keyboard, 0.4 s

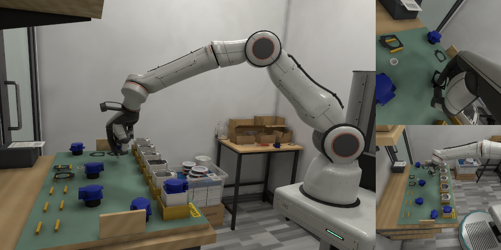R -249 323 962, 7 100 -2, -62 6 78, 0, tips 24 52 155, 26 82 157, 9 63 91, -14 58 82, -31 58 74. Base. Camera 380, 1 19 98, 100 -5 0

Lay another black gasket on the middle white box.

> d32 r28 s6 k6 q21 l9 index 0 -1 0
